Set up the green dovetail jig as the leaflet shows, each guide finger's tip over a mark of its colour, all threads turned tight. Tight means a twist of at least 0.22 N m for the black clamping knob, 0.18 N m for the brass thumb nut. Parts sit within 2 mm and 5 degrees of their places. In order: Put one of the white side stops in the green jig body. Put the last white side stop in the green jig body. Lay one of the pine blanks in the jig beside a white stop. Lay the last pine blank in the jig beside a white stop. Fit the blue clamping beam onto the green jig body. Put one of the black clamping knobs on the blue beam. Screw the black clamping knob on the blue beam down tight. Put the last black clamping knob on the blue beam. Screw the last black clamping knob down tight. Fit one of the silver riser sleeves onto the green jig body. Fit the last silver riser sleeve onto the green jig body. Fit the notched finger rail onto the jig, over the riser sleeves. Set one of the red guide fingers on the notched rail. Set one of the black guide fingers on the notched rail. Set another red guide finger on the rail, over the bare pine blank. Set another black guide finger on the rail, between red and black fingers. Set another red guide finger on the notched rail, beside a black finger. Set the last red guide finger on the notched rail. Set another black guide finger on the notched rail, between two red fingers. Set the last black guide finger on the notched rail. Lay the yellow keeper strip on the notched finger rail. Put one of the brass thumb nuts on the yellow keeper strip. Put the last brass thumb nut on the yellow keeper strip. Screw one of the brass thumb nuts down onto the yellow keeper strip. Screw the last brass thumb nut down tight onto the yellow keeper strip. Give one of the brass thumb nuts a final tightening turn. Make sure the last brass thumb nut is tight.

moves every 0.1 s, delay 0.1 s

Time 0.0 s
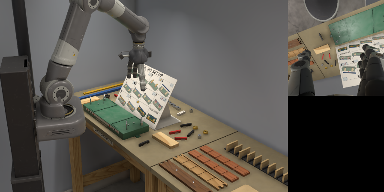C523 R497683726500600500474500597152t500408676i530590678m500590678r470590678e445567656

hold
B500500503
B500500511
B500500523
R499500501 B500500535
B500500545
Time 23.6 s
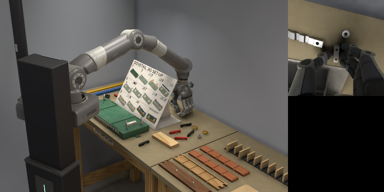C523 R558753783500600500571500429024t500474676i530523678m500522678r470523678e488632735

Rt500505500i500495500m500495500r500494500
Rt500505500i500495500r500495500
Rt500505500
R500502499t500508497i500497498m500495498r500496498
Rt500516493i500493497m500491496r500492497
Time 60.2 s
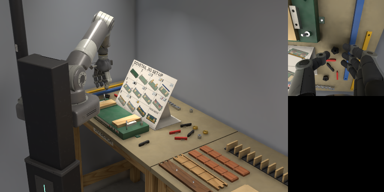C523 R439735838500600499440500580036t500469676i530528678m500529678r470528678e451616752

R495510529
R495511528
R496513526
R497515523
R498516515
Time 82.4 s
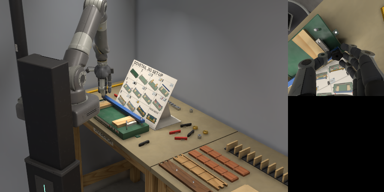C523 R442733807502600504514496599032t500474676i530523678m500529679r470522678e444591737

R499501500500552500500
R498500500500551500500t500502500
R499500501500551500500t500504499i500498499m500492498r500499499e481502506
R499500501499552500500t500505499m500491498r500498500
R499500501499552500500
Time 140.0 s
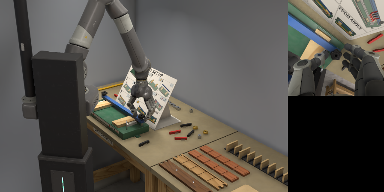C523 R500732730500600500597500477046t500465676i530533678m500534678r470533678e454576732

R499500499500449500500
R500500500500448501500
R500499500500448501500
R500500500500449500500
R500500500500449500500
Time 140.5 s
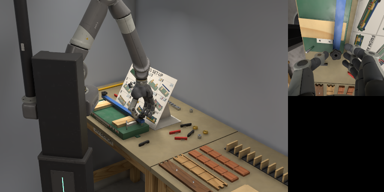C523 R500732730500600500571500570046t500465676i530533678m500534678r470533678e459574722

R500500500500449500500
R500500500500449500500
R500500499500448501500
R500500499500448501500
R500500500500449500500
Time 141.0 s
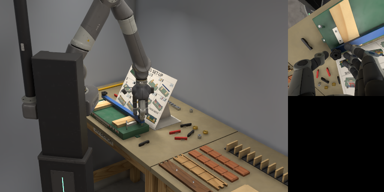C523 R500732730500600500478500598046t500465676i530533678m500534678r470533678e463573714

R500500500500449500500
R499500500500449500500
R500501500501449500500
R500502500500449500500
R500502500500461500500
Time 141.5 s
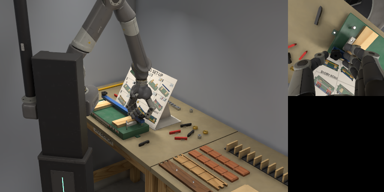C523 R500733730500600500406500534046t500465676i530533678m500534678r470533678e467574705

R500501501500482500500
R500501500500496500500
hold
R500500500
Rt500508500i500495500m500494500r500495500
Rt500510500
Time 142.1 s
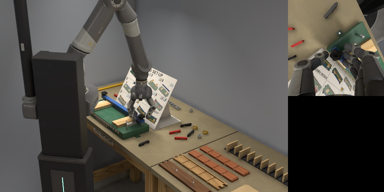C523 R500733730500600500400500508046t500465676i530533678m500534678r470533678e469574703

Rt500504500i500495500m500494500r500495500
Rt500504500i500495500m500494500r500495500
Rt500499500i500495500r500495500
Rt500504499i500498499m500497499r500498499
Rt500514495i500495498m500493497r500495498
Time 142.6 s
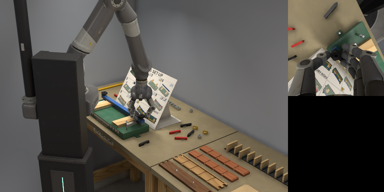C523 R500733730500600500400500509033t500471676i530525678m500527679r470525678e469574703

Rt500523492i500491497m500489496r500492497
R499500500500512500500
R498499500500533500500i500494498m500486496r500494498
R497499500500548500500t500516494i500498500r500497500
R497499501500552500500t500513496i500501501m500487497r500500501
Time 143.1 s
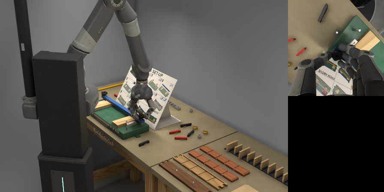C523 R501733730500600500409500541029t500475675i530516675m500528678r470517675e468574704

R497499501500553500500t500511496i500502501m500489497r500502501
R498499501500553500500t500510497i500503501m500490498r500503501
R498500502500553500500t500508498i500503501m500491498r500504501
R499500502500553500500t500507498i500503501
R499499502500552500500t500507498i500503501r500503501
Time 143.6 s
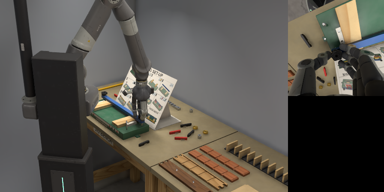C523 R500733730500600500486500599030t500474676i530519676m500528678r470520676e465574712

R499500502500552500500m500492498
R500500501500553500500t500507498e491501519
R500499501500553500500
R500500502500553500500
R500500501500552500500
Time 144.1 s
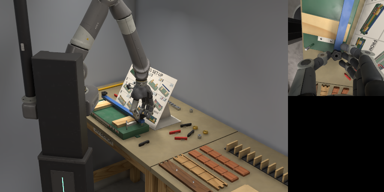C523 R500733730500600500577500564031t500474676i530521677m500527678r470522677e460574721

R501499501500552500500
R501500501500552500500
R501500501500552499500
R501500500500552499500
R501500500500552500500
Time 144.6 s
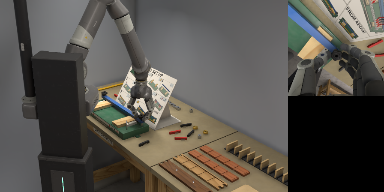C523 R500733730500600500595500469031t500474676i530521677m500528678r470522677e456576730

R501499500500552500500
R501500499499552500500
R501500499499552500500
R500499499500551500500
R500500499500552500500
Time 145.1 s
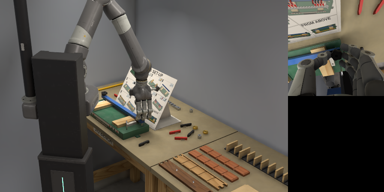C523 R500733730500600500524500403031t500473676i530521677m500527679r470522677e450580742

R500500499500552500500
R500499499499551500500
R499500499499552500500
R499500499500552500500
R499499499500540500500
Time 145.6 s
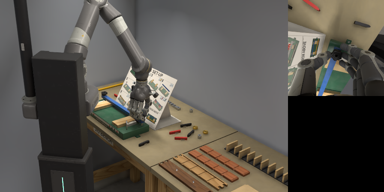C523 R501733730500600500431500428031t500473676i530521677m500527679r470522677e442588756

R499499499500518500500
R499500499500504500500
hold
hold
Rt500504499m500496499
Rt500500499m500499500
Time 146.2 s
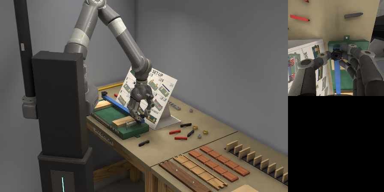C523 R501733730500600500414500449031t500473676i530521677m500528679r470522677e440592761

Rt500498500i500502500m500502500r500502500
Rt500497500i500503500m500503500r500503500
Rt500497500i500505500m500504500r500505500
Rt500493500i500509501m500507500r500508501
Ri500508501m500504500r500508501
Ri500506501
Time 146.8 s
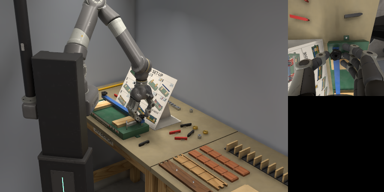C523 R500733730500600500414500449043t500467676i530529678m500533679r470528678e440592760

Rm500499499r500503500
Ri500502500r500502500
R500499500500488500500
R500498500500466500500
R500497499500452500500
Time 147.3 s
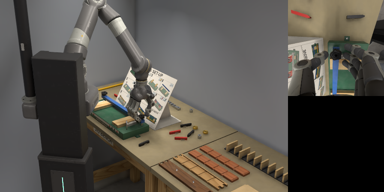C523 R500733730500600500423500436046t500464676i530533678m500533678r470533678e440591759

R500498500500449500500
R500500500500449500500
R500500500500448500500
R500500500500448500500
R500500500500448500500
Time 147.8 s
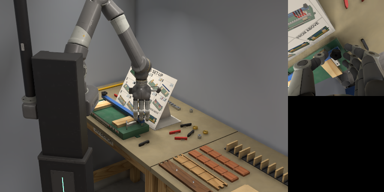C523 R500733730500600500512500401046t500464676i530533678m500533678r470533678e447582747

R500500500500448500500
R500499500500449500500
R500499500500449500500
R500500500500449500500
R500500500500448501500
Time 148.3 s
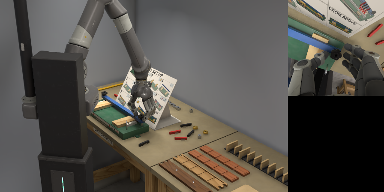C523 R500733730501600500591499458046t500464676i530533678m500533678r470533678e453577734

R500500500500448501500
R500500500500449500500
R499500500500449500500
R500500500500449500500
R500500499500449500500
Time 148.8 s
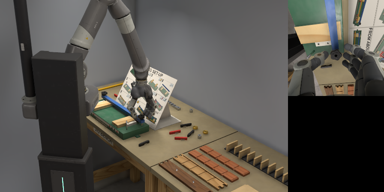C523 R500733730500600500584500554046t500464676i530533678m500533678r470533678e458574724

R500500499500448500500
R500499500500448501500
R500499500500449501500
R500500500500449500500
R500500500500449500500
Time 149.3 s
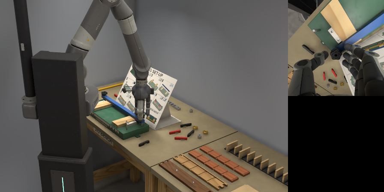C523 R500733730500600500499500600046t500464676i530533678m500533678r470533678e462573715

R500500500500449500500
R500500500500449500500
R499500500500448500500
R500501500500448500500
R500503500500449500500
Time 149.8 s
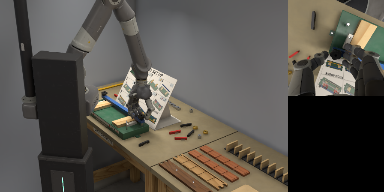C523 R500733730500600500414500552046t500464676i530533678m500533678r470533678e466573707

R500503500500461500500
R500501500500482500500
hold
hold
hold
Rt500509500i500495500m500492500r500492500
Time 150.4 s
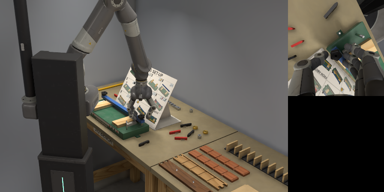C523 R500733730500600500400500508046t500464676i530533678m500533678r470533678e469574703

Rt500510500m500490500r500490500
Rt500505500i500495500m500495500r500495500
Rt500505500i500495500m500500501r500496500
Rt500500499i500495500m500501500
Rt500509497i500496499m500494498r500496499
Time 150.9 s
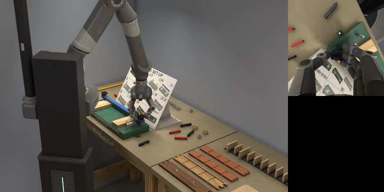C523 R500733730500600500400500509033t500471676i530527678m500528679r470525678e469574703

Rt500518494i500494498m500489497r500492498
Rt500521492i500493497m500487496r500491497
R499500500500512500500t500518494m500488497r500494498
R498500500500533500500t500516495i500497499m500486497
R498500500500548500500t500513496i500500501m500489497
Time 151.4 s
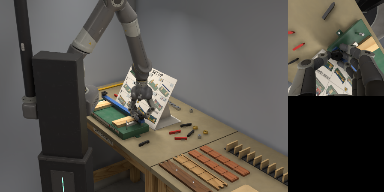C523 R501734730500600500403500523030t500475675i530518675m500528678r470516675e469574704

R498500501500553500500t500511497i500502501m500490498r500501501
R498500501500553500500t500509497r500502501
R498500501500552500500t500508498i500503501m500491498r500503501
R498500501500553500500t500506498i500503501m500492498r500503501
R499500501500553500500r500503501e491500518
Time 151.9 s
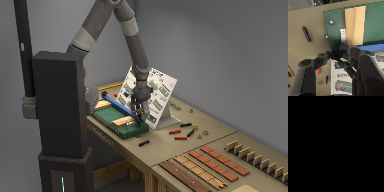C523 R500734730500600500466500594030t500474676i530521677m500528678r470518676e466574711

R499500501500552500500t500506498i500502500
R500500502500553500500
R500500501500553500500
R500500501500553500500t500508498m500492498
R500500501500552500500i500499500m500491498r500499500
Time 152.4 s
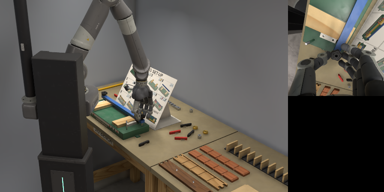C523 R500734730500600500562500578031t500473676i530523677m500527678r470520677e461574720

R500500501500552500500t500509498
R501500501500552500500
R501500501500552500500
R501500500500552500500t500507498m500493498r500501500
R501500500500552500500t500506498i500501500
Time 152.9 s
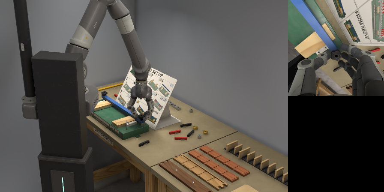C523 R500733730500600500599500488031t500473676i530522677m500527679r470519677e457576728

R501500500499551500500t500505498m500494498r500502500
R501500500499552500500
R500500500500552499500m500493498
R500500499500552499500t500508498m500492498r500499500
R500500499500551500500t500510497i500499500m500491498r500498500
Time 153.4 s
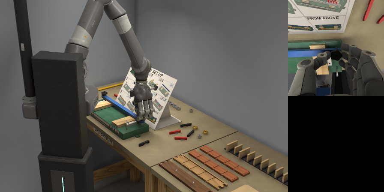C523 R500734730500600500543500410031t500473676i530523677m500527678r470521677e451579740

R500500500500551500500i500498500
R500500499500552500500m500491498
R500500499500552500500i500499500e485518528
R499500499500552500500t500508498i500501500m500492498
R499500499500552500500t500506498m500493498r500501500
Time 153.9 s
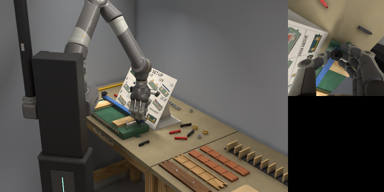C523 R501734730500600500446500416030t500474676i530521677m500527679r470519677e444587753

R499500499500539501500
R499500499500518501500t500505498i500501500r500502500
hold
Rt500506498m500492498
Rt500509498i500499500m500491498r500499500
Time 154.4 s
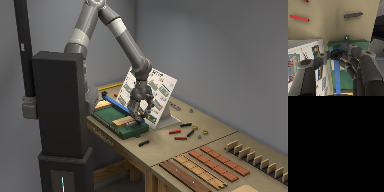C523 R500734730500600500414500449031t500473676i530523677m500527678r470521677e440593761

Rt500504499m500496499r500499500
Rt500499500i500499500m500501500r500499500
Rt500498500i500502500m500502500r500502500
Rt500497500i500504500m500503500r500504500
Rt500497500i500505500m500504500r500505500
Rt500493500i500508501m500506500r500510501
Rt500495500i500507501m500504500r500509501
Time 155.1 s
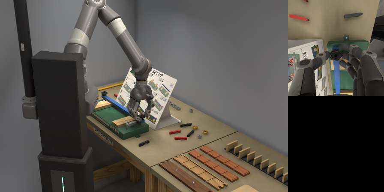C523 R500734730500600500414500448039t500469676i530526677m500531679r470524677e440593761

Ri500506501r500507501
hold
Rm500500499r500502500
R500499500500488500500
R500498500500466500500
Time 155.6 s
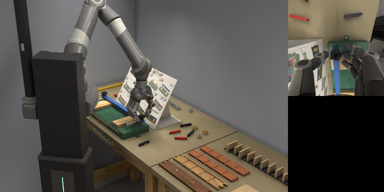C523 R500734730500600500416500446046t500465676i530533678m500534678r470533678e440593761

R500498500500452500500
R500499500500449500500
R500499500500449500500
R500499500500448500500
R500500500500448500500
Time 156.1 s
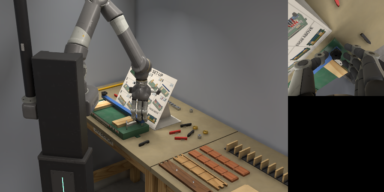C523 R500733730500600500492500400046t500464676i530533678m500534678r470533678e445584750

R500500500500448500500
R500500500500449500500
R500500500500449500500
R500499500500449500500
R500499500500448500500
